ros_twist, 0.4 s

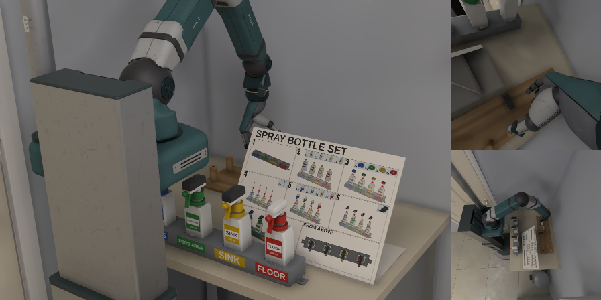R 561 26 171, 18 -57 -80, -31 74 -59, 51, tips 15 2 124, 15 92 125, 6 44 74. Base. Camera -945 -946 889, 74 55 -38, 58 -81 -4

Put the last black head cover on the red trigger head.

twist: {linear: {x: 0.011, y: -0.032, z: -0.109}, angular: {x: 0.24, y: 0.76, z: 1.30}}
gripper: {position: 0.051}
thumb: {thumb_x: 0.000, thumb_y: 0.000, thumb_z: 0.000}
index: {index_x: 0.000, index_y: 0.000, index_z: 0.000}
middle: {middle_x: 0.000, middle_y: 0.000, middle_z: 0.000}
cmd_vel: {linear: {x: 0.000, y: 0.000}, angular: {z: 0.000}}
